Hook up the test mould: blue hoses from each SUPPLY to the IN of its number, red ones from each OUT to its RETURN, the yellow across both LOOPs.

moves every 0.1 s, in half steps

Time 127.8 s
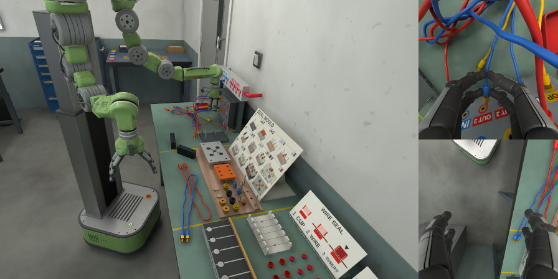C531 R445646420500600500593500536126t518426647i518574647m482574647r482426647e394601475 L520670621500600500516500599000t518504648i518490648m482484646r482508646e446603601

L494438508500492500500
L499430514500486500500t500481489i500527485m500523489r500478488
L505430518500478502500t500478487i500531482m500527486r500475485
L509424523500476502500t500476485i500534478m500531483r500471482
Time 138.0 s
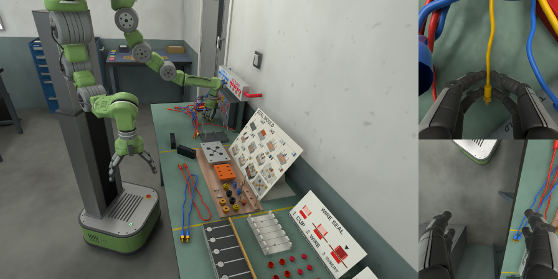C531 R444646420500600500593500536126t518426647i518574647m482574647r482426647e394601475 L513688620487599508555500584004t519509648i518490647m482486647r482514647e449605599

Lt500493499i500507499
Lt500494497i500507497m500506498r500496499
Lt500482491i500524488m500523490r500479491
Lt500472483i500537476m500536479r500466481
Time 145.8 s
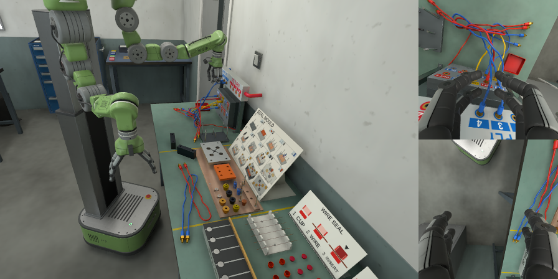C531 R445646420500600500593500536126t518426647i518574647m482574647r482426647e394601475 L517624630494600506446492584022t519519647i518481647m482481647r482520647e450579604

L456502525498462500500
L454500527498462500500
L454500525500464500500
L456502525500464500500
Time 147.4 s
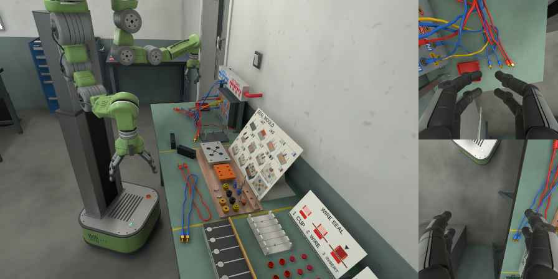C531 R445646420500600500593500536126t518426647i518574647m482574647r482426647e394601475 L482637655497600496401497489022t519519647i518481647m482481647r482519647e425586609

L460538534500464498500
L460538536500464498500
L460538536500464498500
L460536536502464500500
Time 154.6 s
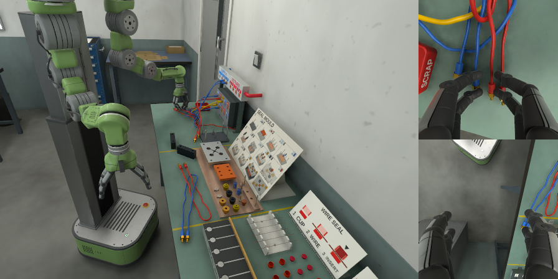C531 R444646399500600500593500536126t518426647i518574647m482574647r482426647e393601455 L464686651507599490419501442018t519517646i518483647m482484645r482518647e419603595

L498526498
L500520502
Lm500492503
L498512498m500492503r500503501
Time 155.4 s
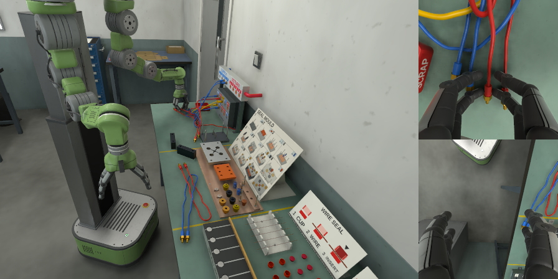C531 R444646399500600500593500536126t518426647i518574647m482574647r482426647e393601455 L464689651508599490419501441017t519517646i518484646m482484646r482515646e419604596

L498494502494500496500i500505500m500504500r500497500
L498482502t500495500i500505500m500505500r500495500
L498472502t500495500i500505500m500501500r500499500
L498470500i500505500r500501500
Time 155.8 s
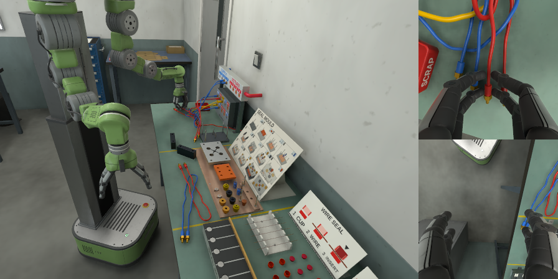C531 R444646399500600500593500536126t518426647i518574647m482574647r482426647e393601455 L464685652509599488419501441005t519511647i518489647m482486647r482513647e418603596

L498474498t500495500i500505500r500500499
L498486498t500494500i500506500m500501499
L498496500i500507499
Lt500496498i500505498m500504498r500498499
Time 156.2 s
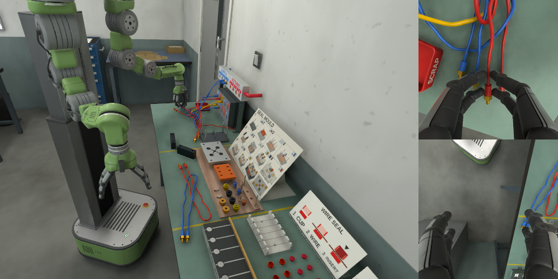C531 R444646399500600500593500536126t518426647i518574647m482574647r482426647e393601455 L464682651510599488419501441003t518509649i518490648m482486647r482514646e418602596

Lt500485492i500520490m500519492r500483493
Lt500481490i500527486m500525489r500477490
Lt500483492i500523488m500521491r500480492
L498498498
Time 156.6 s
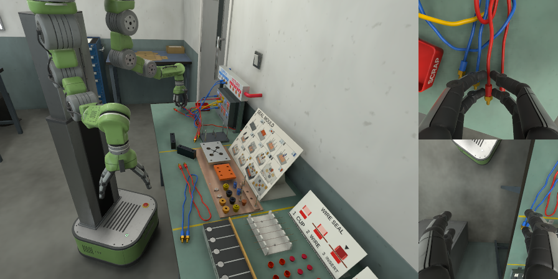C531 R444646399500600500593500536126t518426647i518574647m482574647r482426647e393601455 L464682652510599488419500441003t518509648i518490648m482489646r482513646e418602596

hold
Lm500519491
hold
hold
L503484492502512502500
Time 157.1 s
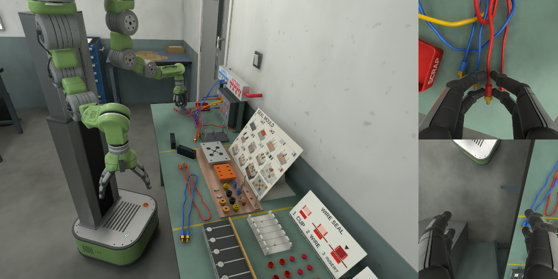C531 R444646399500600500593500536126t518426647i518574647m482574647r482426647e393601455 L464682651509599488418500442003t518509648i518490648m482489646r482513646e418602596

L507468486502524502500
L509460483502530502500
L509460479502532502500
L512462477502532500500
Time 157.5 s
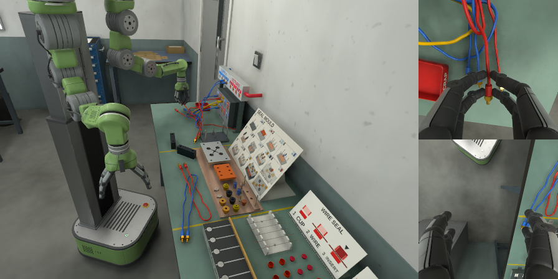C531 R444646399500600500593500536126t518426647i518574647m482574647r482426647e393601455 L466674648505599488409500459003t518509648i518490648m482489646r482513646e419600593

L516464475502534500500
L516464473502536500500
L516462473502536500500
L518464471502536500500
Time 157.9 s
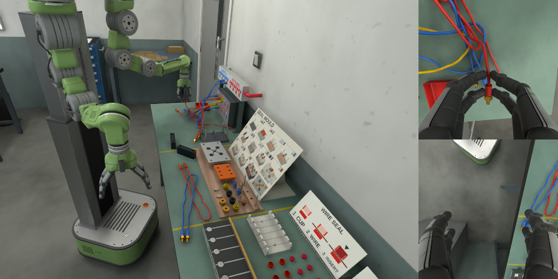C531 R444646399500600500593500536126t518426647i518574647m482574647r482426647e393601455 L470666642502599490401500489003t518509648i518490648m482489646r482513646e419598590

L518468469500536500500
L516474471500534500500
L516480475502534500500
L516482475502536500500
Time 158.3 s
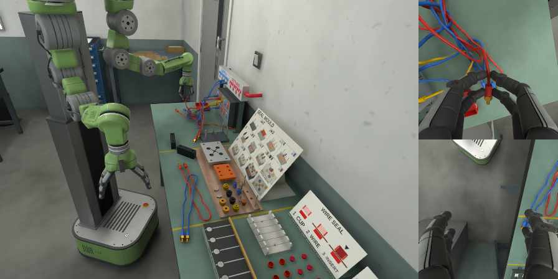C531 R444646399500600500593500536126t518426647i518574647m482574647r482426647e393601455 L475660635499600491401500516002t518509648i518490648m482489646r482513646e420597587

L516482473500536500500
L516484469500536500500e505504490
L516484469500536498500e503504488
L516482471500536498500e503500490
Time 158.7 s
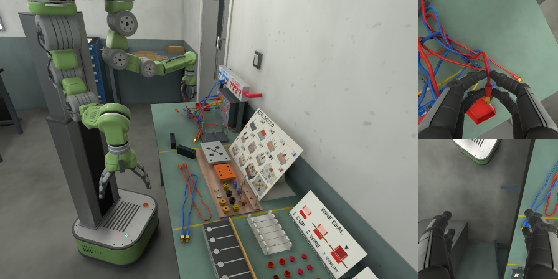C531 R444646399500600500593500536126t518426647i518574647m482574647r482426647e393601455 L479657629497600493409501543002t518509648i518490648m482489646r482513646e421597585

L518480471500536498500e505498490
L518484469500536500500
L516486469500536500500
L518488471502536498500
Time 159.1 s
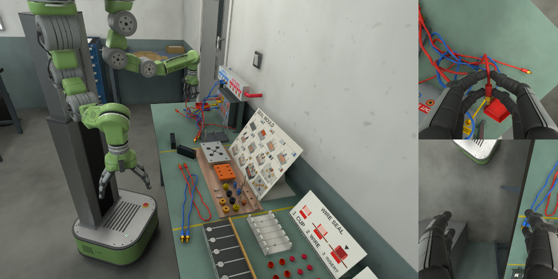C531 R444646399500600500593500536126t518426647i518574647m482574647r482426647e393601455 L482654623496600494423501563002t518509648i518490648m482489646r482513646e422597583

L518490471502534500500
L524492467506532502500
L530496462514532503500
L533500458516530503500
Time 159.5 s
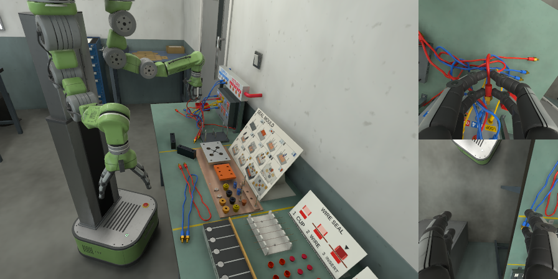C531 R444646399500600500593500536126t518426647i518574647m482574647r482426647e393601455 L489652615494600504444493583002t518509648i518490648m482489646r482513646e424598580

L535502458516530503500
L537506460518532503500
L536506462518532503500t500482491i500525487m500521490r500479490
L538510468518528505500t500479489i500529484m500525487r500475487
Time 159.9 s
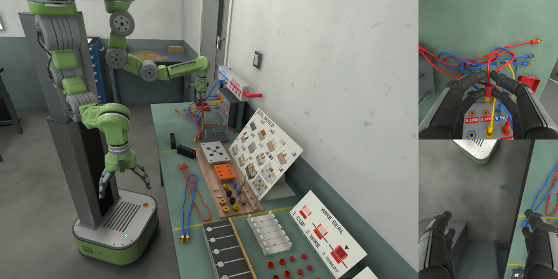C531 R444646399500600500593500536126t518426647i518574647m482574647r482426647e393601455 L496653608493598517463482591002t518509648i518490648m482489646r482513646e427600576

L540512476522524505500t500477487i500532481m500529484r500472485
L541516485528514506500t500474485i500535478m500532481r500468482
L543520493532502504500t500472483i500539474m500535478r500465479
L546522501534498504500t500470481i500541471m500538475r500462476
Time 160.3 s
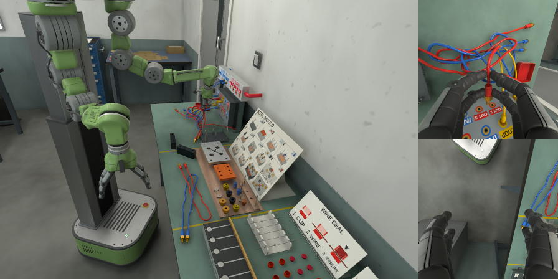C531 R444646399500600500593500536126t518426647i518574647m482574647r482426647e393601455 L506657605490592537474462589002t518509647i518490648m482489646r482512646e435601572

L548524505536498504500
L548526507536498504500r500463476
L546524507536500504500
L538520506530500502500
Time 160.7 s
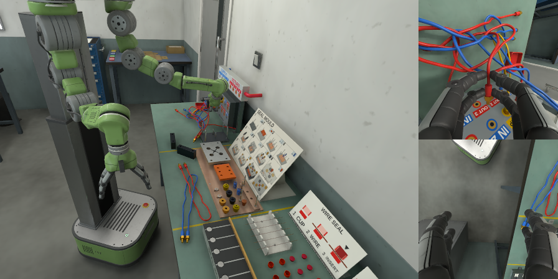C531 R444646399500600500593500536126t518426647i518574647m482574647r482426647e393601455 L518663606485576563477436573002t518509647i518490648m482489646r482512646e449599568

L528516506524500502500
L514508503
L504500502504500498500t500475486i500535479m500531482r500470483
Lt500481491i500526486m500522489r500478490
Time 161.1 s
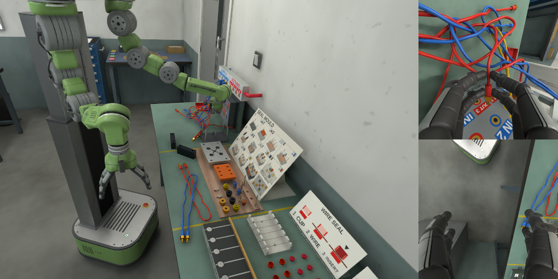C531 R444646399500600500593500536126t518426647i518574647m482574647r482426647e393601455 L521664607485571569477430567002t518509647i518490648m482489646r482512646e456597566

Lt500484493i500523489m500519492r500482492
Lm500519491
Lt500483492
hold
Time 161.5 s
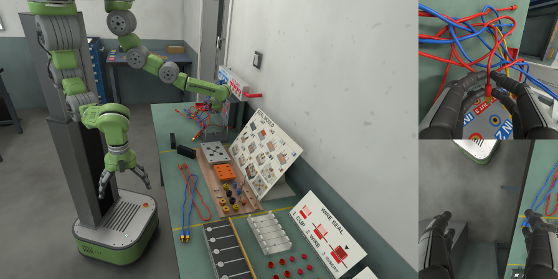C531 R444646399500600500593500536126t518426647i518574647m482574647r482426647e393601455 L521664607485571569477430567003t518509648i518490648m482489647r482512646e456597566

L498500502
hold
L498500502
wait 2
L498498502
R498502500
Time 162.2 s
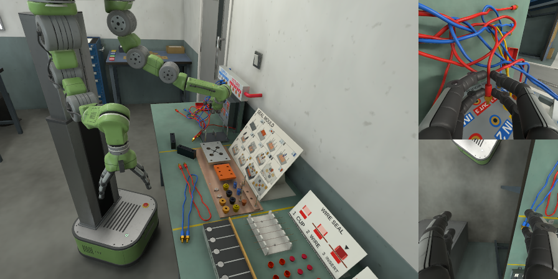C531 R444646399500600500593500536126t518426647i518574647m482574647r482426647e393601455 L521664607485571569477430567003t518509648i518490648m482489647r482512646e456597566

R498506500 L498498502e500504500
R498512502 Le498512500
R498518502e502518500 Le496520500
R500522502e502522498 Le496522500
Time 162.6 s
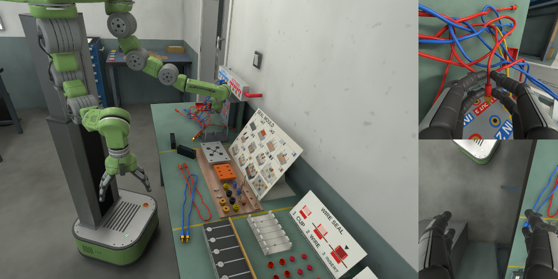C531 R444649399500600500593500536126t518426647i518574647m482574647r482426647e393604455 L521664607485571569477430567003t518509648i518490648m482489647r482512646e455600567

R500526502e502528498 Le496524500
R498530500e502532498 Le496528500
R498534500e502536498 Lt500480490i500527486m500524488r500477489e496528500
R498536500e502536500 Lt500478488i500530482m500527485r500474486e498526500
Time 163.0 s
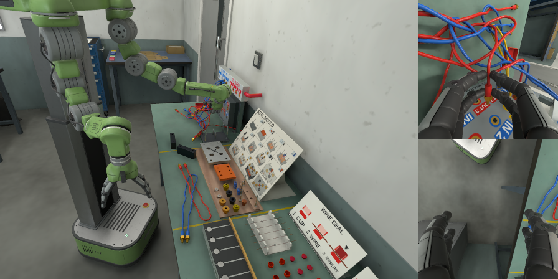C531 R444657399500600500593500536126t518426647i518574647m482574647r482426647e393611455 L521664607485571569477430567002t518509648i518490648m482489647r482512646e454606567

R498540502e502536500 Lt500475486i500534479m500531482r500470483e500524502
R498538502e500534500 L498498502t500473484i500537476m500534479r500467480e502524502
R498530502e502530498 Lt500472483i500539474m500535478r500466479e502522502
R498524500e502526498 Lt500476487i500534480m500530483r500471484e502520498
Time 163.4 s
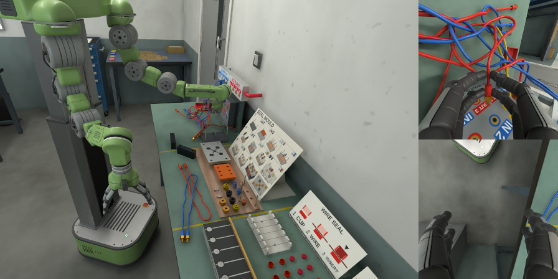C531 R444665399500600500593500536126t518426647i518574647m482574647r482426647e393618455 L521664607485571569477430567002t518509647i518490648m482489646r482512646e453612567

R498522500e502524498 Lt500474485i500535478m500532481r500469482e502518498
R498520502e502522498 Lt500478489i500530483m500527486r500474487e502516498
R498520502e502522498 Lt500482492i500525488m500521490r500480491e502514498
R498520502e502520498 Lt500484492i500523489m500519491r500482492e502512498
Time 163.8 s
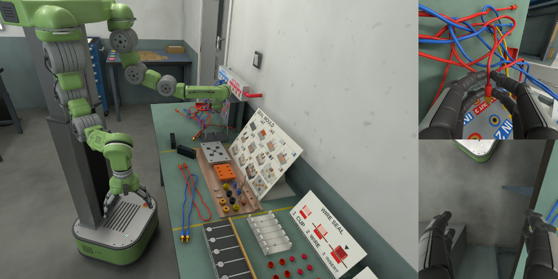C531 R444669399500600500593500536126t518426647i518574647m482574647r482426647e393624455 L521664607485571569477430567002t518509648i518490648m482489646r482512646e453616567

R498516500e502516498 Le504512498
R498512500e502514498 Le504510498
R498512502e502514498 Le504510498
R498514502e502514498 Le502510498
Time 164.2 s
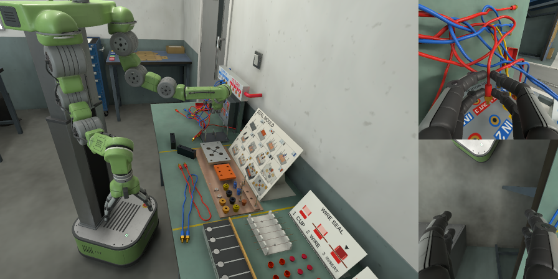C531 R444673399500600500593500536126t518426647i518574647m482574647r482426647e393627455 L521664607485571569477430567003t518509648i518490648m482489647r482512646e453618567

R498512502e502514498 Le502508498
R500512500e502512498 Le504508498
R500512500e502510498 Le504508498
R498508502e502510498 Le502506498
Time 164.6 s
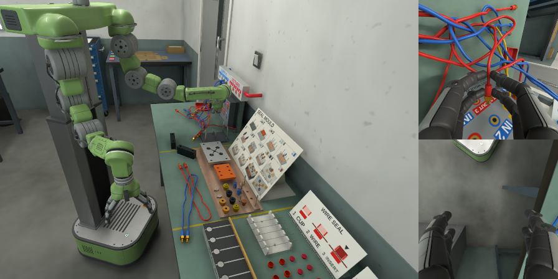C531 R444676399500600500593500536126t518426647i518574647m482574647r482426647e393630455 L521664607485571569477430567003t518509648i518490648m482489647r482512646e453620567

R498506502e502510498 Le502504498
R498506502e502508498 L498502502e502506498
R498508502e502508498 Le502506498
R498508500e502508498 Le504504498
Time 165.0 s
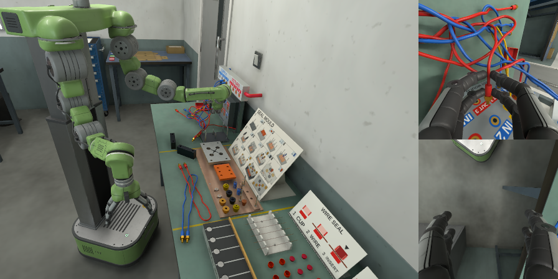C531 R444678399500600500593500536126t518426647i518574647m482574647r482426647e393632455 L521664607485571569477430567003t518509648i518490648m482489647r482512646e453622567

R498506500e502506498 Le502504498
R498504502e502504498 Le502504498
R498504502e502504498 Le502502498
Re502504498 Le502502498
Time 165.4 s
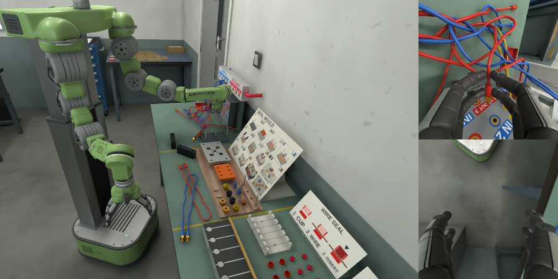C531 R444679399500600500593500536126t518426647i518574647m482574647r482426647e393633455 L521664607485571569477430567003t518509648i518490648m482489647r482512646e453623567

R498502500e502504498 Le502502498
R500502500e502504498 Le502502498
R500502502e502504498 Le502502498
R498502502e502504498 Le502502498
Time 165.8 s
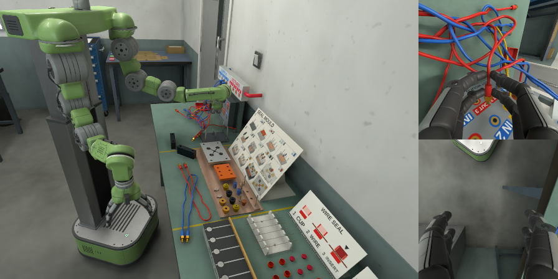C531 R444680399500600500593500536126t518426647i518574647m482574647r482426647e393634455 L521664607485571569477430567003t518509648i518490648m482489647r482512646e453623567

Re502506498
hold
hold
hold
hold
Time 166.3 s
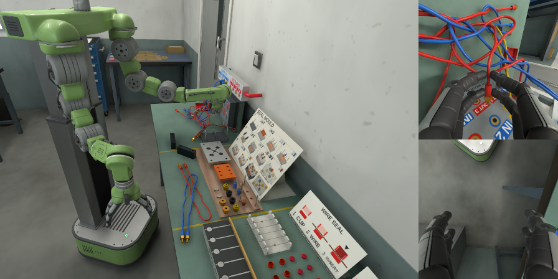C531 R444680399500600500593500536126t518426647i518574647m482574647r482426647e393635455 L521664607485571569477430567003t518509648i518490648m482489647r482512646e453624567

L504516506512500503500
L507530512524498508500
L509536519529498510500t500480490i500527486m500523488r500477489
L506534524529498510500t500478488i500530482m500527485r500474486
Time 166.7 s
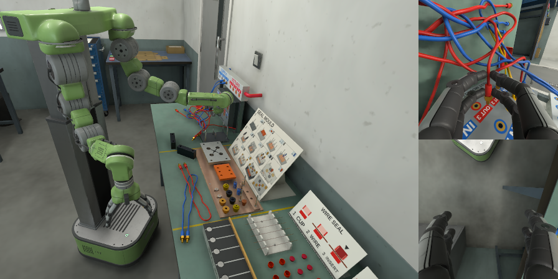C531 R444680399500600500593500536126t518426647i518574647m482574647r482426647e393635455 L522669610480559578480419556002t518509648i518490648m482489647r482512646e458624565

L500528532522500507500t500475486i500534479m500531482r500470483
L496522538512502503500t500473484i500537476m500534479r500467480
L492516536506502502500t500471482i500540472m500537476r500464477
L492510530504500502500t500470481i500542471m500538475r500463476
